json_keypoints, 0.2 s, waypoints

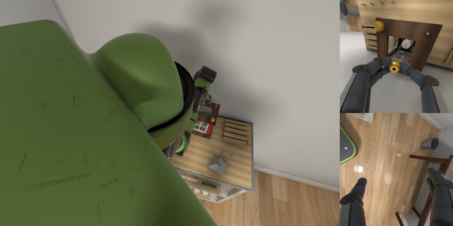R 339 -316 111, 40 -15 -90, 85 -31 43, 126, tips 0 -75 146, 12 74 147, -12 74 147. L 476 549 258, 37 -15 -92, -70 61 -38, 16, tips 0 15 145, 12 -18 146, -12 -18 146. Base. Head 68 55. Camera 60 69 998, 22 54 -82, 93 -38 0
{"right": {"points": [291.2, -298.5, 219.2, 277.2, -293.3, 79.5, 401.3, -338.8, 141.8], "thumb": [0.0, -74.9, 145.6], "index": [11.5, 73.7, 146.7], "middle": [-11.5, 73.7, 146.7]}, "left": {"points": [431.3, 566.8, 368.1, 463.2, 560.2, 251.2, 488.7, 538.1, 265.1], "thumb": [0.0, 15.4, 144.9], "index": [11.5, -18.2, 146.0], "middle": [-11.5, -18.2, 146.4]}, "base": [0.0, 0.0, 0.000], "head": [1.181, 0.952]}

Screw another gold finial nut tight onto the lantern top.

{"right": {"points": [291.6, -298.6, 219.1, 277.6, -293.4, 79.4, 401.7, -338.9, 141.7], "index": [11.5, 73.6, 146.8], "middle": [-11.5, 73.6, 146.8]}, "left": {"points": [370.4, 540.3, 361.5, 428.9, 537.5, 256.1, 446.1, 531.7, 268.1], "thumb": [0.0, 4.5, 140.9], "index": [11.5, -9.3, 143.0], "middle": [-11.5, -8.4, 143.4]}, "base": [-0.1, 0.1, 0.000]}
